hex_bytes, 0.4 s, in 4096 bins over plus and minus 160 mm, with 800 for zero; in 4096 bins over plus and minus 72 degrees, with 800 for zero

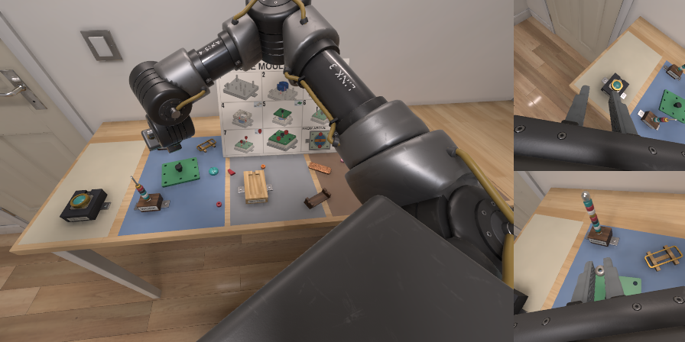R -271 376 460, -46 66 59, 81 5 58, 14. L -485 233 156, -39 73 56, 82 -1 58, 30. Base. Head -35 48. Camera 490, 0 75 66, 100 0 0

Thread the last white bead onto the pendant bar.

70642944796B80267EFF7800800800800800800BA4800800800800800
